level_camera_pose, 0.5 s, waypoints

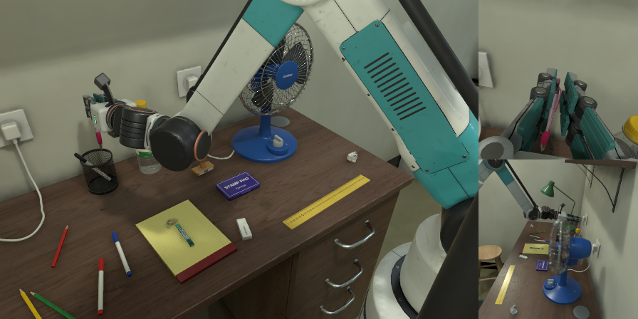R -353 414 821, -63 18 75, 78 10 62, 13. Camera 651, 0 57 82, 100 0 0
R412603455437518575578510562013

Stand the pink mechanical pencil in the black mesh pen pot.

R413624451437519576578511562008
